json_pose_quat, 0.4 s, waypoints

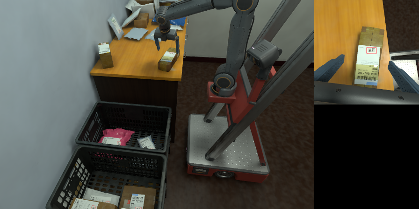R 497 -204 865, -8 -33 -94, -97 24 0, 128. Camera 378 977 1495, 13 -71 -70, -99 -15 -3
{"arm": {"position": [0.497, -0.204, 0.865], "rotation": [0.134, 0.609, -0.775, 0.107], "gripper": 0.128}}

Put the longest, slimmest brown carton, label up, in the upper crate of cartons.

{"arm": {"position": [0.488, -0.215, 0.790], "rotation": [0.134, 0.609, -0.774, 0.108], "gripper": 0.103}}
